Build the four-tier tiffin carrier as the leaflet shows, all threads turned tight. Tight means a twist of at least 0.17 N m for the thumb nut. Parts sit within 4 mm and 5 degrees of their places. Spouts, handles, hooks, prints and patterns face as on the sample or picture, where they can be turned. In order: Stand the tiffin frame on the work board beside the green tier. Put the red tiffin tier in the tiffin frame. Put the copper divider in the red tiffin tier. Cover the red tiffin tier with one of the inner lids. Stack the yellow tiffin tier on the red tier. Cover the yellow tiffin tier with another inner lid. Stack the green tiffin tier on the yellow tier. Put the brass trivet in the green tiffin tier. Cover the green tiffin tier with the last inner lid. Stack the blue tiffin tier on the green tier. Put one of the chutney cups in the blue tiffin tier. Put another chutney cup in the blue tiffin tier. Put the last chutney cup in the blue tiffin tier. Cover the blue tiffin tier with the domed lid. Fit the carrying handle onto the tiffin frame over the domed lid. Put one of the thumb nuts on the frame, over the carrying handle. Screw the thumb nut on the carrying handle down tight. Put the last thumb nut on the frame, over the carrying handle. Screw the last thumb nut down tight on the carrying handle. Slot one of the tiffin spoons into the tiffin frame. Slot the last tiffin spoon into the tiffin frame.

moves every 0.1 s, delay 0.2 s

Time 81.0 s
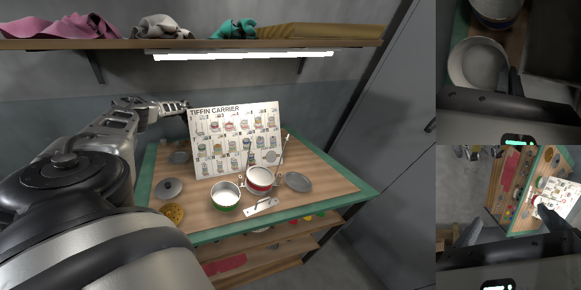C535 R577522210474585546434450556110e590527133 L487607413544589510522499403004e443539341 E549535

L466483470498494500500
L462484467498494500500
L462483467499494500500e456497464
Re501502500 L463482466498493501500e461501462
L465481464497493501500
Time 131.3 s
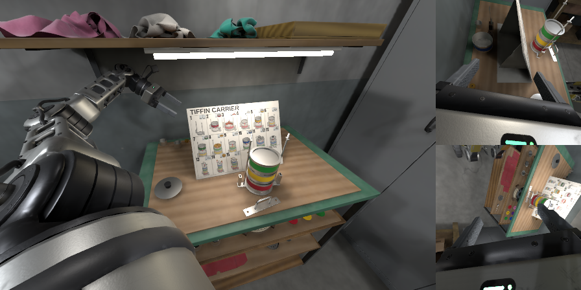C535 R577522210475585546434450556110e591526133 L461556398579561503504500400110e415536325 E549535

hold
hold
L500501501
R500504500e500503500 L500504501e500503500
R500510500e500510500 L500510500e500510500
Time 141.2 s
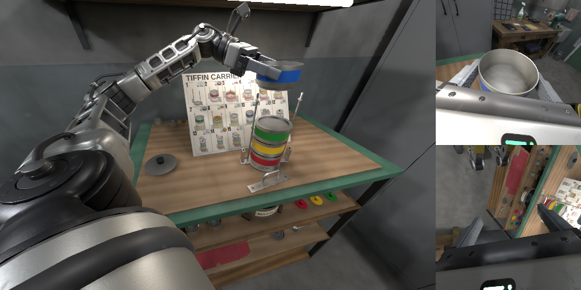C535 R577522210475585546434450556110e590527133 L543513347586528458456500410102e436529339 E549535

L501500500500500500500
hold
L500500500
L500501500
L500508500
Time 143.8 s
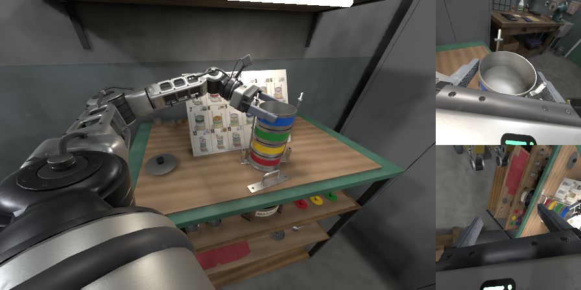C535 R577522210474585546434450556110e590527133 L545538347585529457455500411110e435534339 E549535

L497462501500496501500
L500472499501491502500
L502481496501487503500
L504487495501484504500
L505492495501482505500
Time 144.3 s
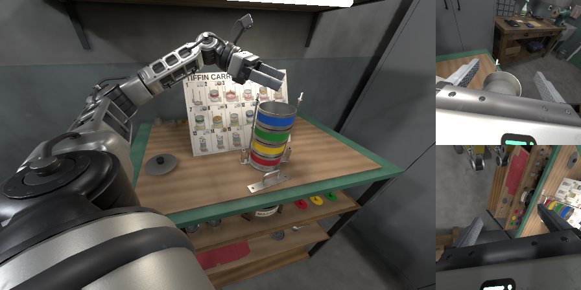C535 R577522210475585546434450556110e590527133 L544518348588531463461500408110e436530339 E549535

L505494494501481505460
L504494494501482504460
L504494494500482504460e503491500
L504494495499482505479e505487501
L503493495499482505500e511486503
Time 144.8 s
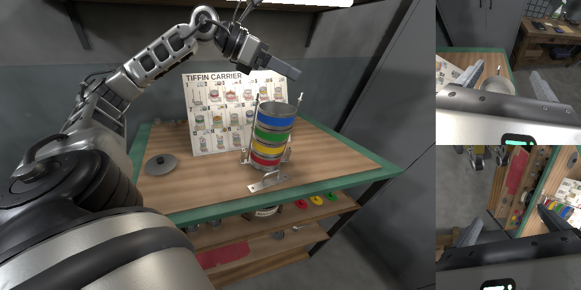C535 R577522210475585546434450556110e591527133 L546513345592539494494501400077e433527338 E549535

L503494494499481505500
L503495494499481505500
L503494494499482504500
L502493494498482504500
L502494493498481504500
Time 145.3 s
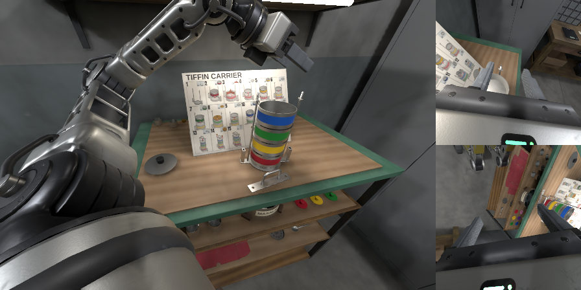C535 R577522210475585546434450556110e591526133 L548509342584548526529501404056e440519340 E549535

L502494493498482504500
L502495494498484504500
L501496495498488503500
L500497497499492502500
L500499499499496501500
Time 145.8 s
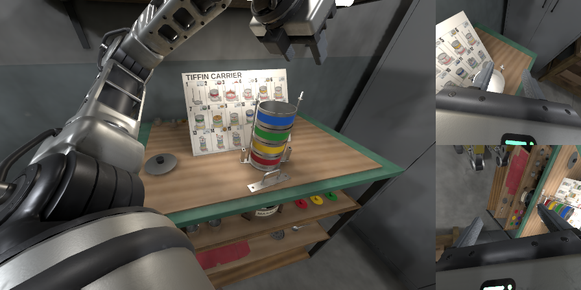C535 R577522210475585546434450556110e591526133 L549505338567555550559501419056e454507340 E549535

hold
hold
L500500500500500500500 B500500499
B500500492
B500500479
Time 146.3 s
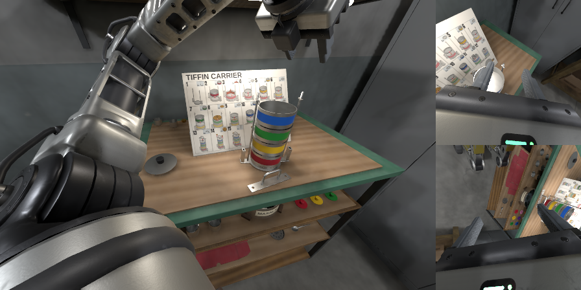C535 R577522210475585546434450556110e591526133 L549504337562557554565501424056e458505340 E549535

R500500499 L501500499 B500500465
B500500452
L501500499 B500500442
B500500435
B500500430
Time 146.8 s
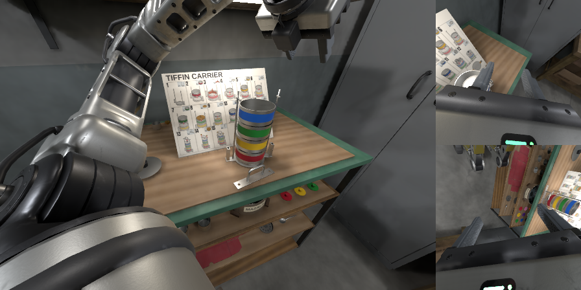C535 R577522209475585546434450556110e593526136 L549504337562557554565501424056e455504339 E549535

R500500499 B500500430
B500500433
R500500500 B500500439
B500500447
B500500458
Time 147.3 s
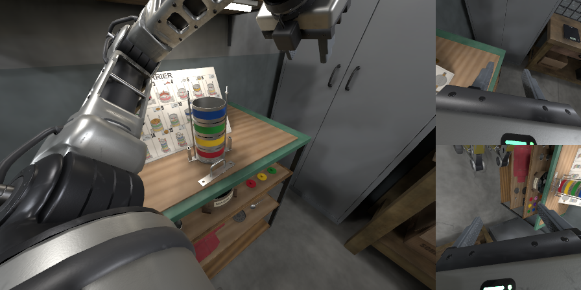C535 R577522209475585546434450556110e593527136 L549504337562557554565501424056e455504339 E549535

R500500501 B500500472
B500500487
R500500501 L499500501 B502500498
B508500501
B516500501
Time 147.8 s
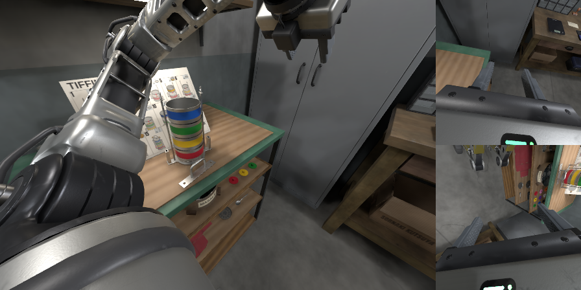C535 R577522209475585546434450556110e591527133 L549504337562557554565501424056e458504340 E549535

B523500500
B530500500
B536500500
B542500500
B547500499
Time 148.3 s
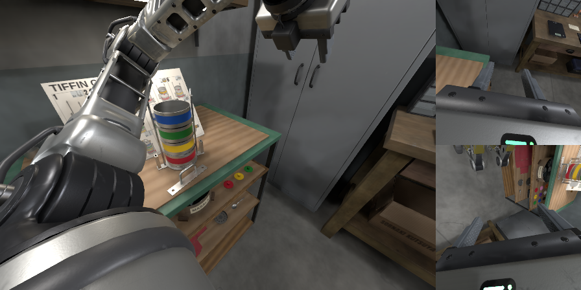C535 R577522209475585546434450556110e589526132 L549504337562556554565501424056e457505339 E549535

B553500499
B557500500
B561500501
L500500500 B564500500
B567500500
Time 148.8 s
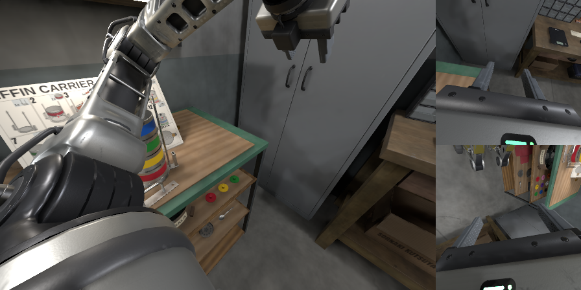C535 R577522209475585546434450556110e588526131 L549504337562557554565501424056e456504338 E549535

B569500500
B570500500
B570500500
B569500500
B568500500
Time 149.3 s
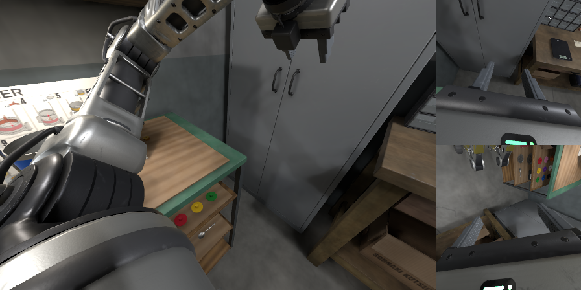C535 R577522209475585546434450556110e588526131 L549504337562557554565501424056e455504337 E549535

B566500500
B564500500
B560500500
B556500500
B552500500
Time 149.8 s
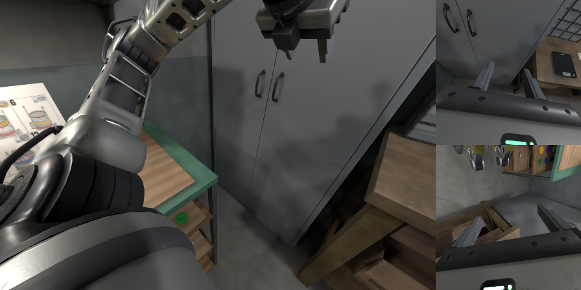C535 R577522209474585546434450556110e588526131 L549504337562557554565501424056e455504338 E549535

B547500500
B541500500
B534500500
B527500500
B521500500
